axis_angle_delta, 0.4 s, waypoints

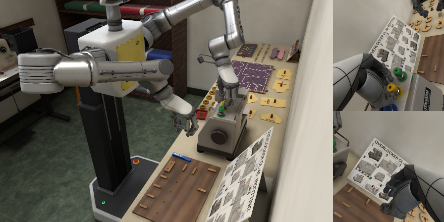R 496 -276 291, 0 0 -100, 100 1 0, 24, tips 15 31 134, 25 71 135, 7 71 135, -11 43 71. L 568 5 269, 0 0 -100, -72 69 0, 26, tips 15 -30 134, 26 -72 135, 7 -72 135, -11 -43 71. Base. Camera 804 -996 894, -38 74 -55, 90 44 -4

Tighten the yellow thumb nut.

right position: 0.0 0.0 0.0; rotation: -0.95 -0.32 0.03 0.1; gripper: 2.4; thumb: 0.0 0.0 0.0; index: 0.0 0.1 0.0; middle: 0.0 0.0 0.0; ring: 0.0 0.0 -0.1
left position: 0.0 0.0 2.4; rotation: -0.61 0.34 0.72 0.1; gripper: 2.6; thumb: 0.0 0.0 0.0; index: 0.0 -0.1 0.0; middle: 0.0 0.0 0.0; ring: 0.0 0.0 0.0
base: 0.0 0.0 0.0
